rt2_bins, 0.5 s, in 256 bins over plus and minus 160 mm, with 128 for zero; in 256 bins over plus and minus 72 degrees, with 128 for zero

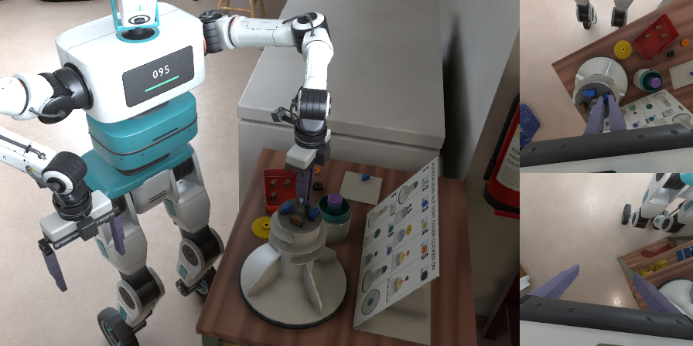R 357 -362 979, 0 0 -100, 0 100 0, 128. L 544 91 1012, 0 0 -100, -27 96 0, 11. Base. Camera 1111 -636 1881, -53 54 -66, 70 71 2

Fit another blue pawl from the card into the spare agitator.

0 128 128 128 128 128 128 0 128 129 125 128 128 128 203 128 128 128
